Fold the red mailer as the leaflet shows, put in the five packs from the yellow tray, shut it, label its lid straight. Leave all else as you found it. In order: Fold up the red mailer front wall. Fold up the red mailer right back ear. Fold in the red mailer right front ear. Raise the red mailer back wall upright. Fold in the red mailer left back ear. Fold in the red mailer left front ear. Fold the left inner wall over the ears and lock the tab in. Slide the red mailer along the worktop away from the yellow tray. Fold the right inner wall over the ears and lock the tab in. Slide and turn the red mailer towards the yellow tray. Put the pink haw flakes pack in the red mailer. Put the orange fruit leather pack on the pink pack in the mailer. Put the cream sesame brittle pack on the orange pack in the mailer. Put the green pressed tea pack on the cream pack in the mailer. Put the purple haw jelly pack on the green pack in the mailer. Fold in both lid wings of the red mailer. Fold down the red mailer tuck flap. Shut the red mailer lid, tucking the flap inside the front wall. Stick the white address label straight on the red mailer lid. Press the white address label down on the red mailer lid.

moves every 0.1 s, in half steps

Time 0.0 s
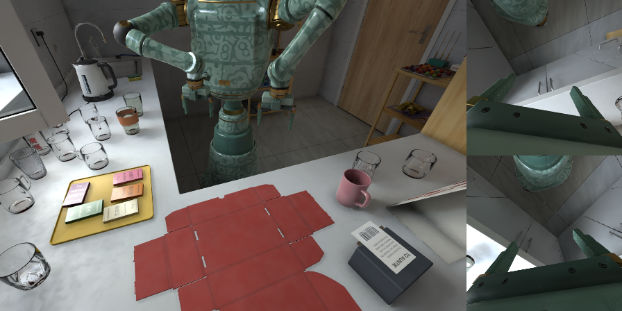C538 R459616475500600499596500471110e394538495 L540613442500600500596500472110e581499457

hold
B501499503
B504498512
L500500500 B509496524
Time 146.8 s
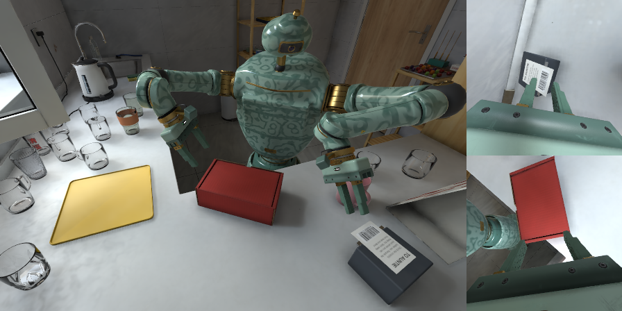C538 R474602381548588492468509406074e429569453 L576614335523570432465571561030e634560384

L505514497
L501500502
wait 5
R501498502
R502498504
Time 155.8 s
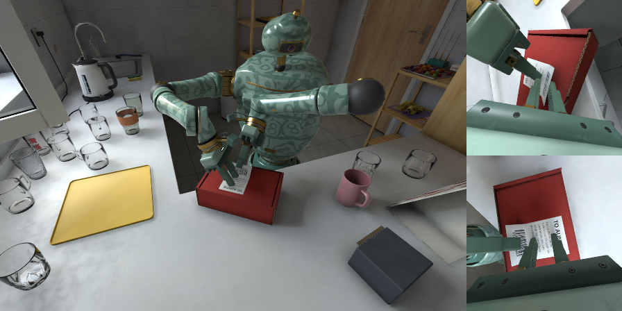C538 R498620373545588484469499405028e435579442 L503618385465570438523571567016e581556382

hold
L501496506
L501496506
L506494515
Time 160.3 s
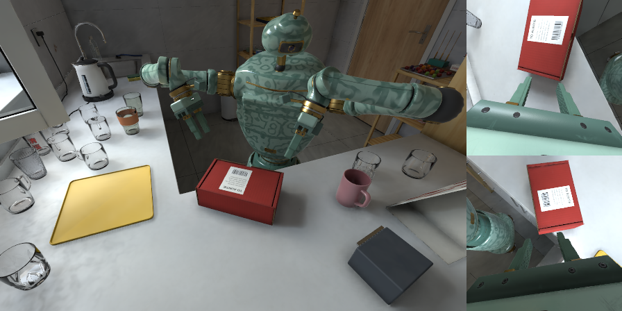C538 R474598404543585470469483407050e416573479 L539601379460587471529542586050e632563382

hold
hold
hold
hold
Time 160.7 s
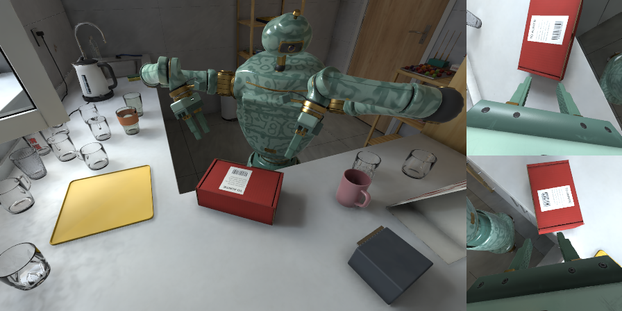C538 R474598404543585470469483407050e416573479 L539601379460587471529542586050e632563382

hold
hold
hold
hold
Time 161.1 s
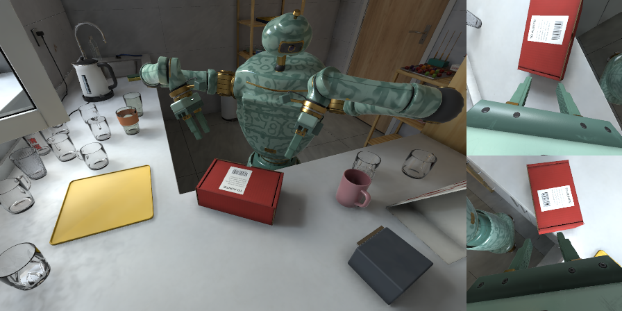C538 R474598404543585470469483407050e416573479 L539601379460587471529542586050e632563382

done
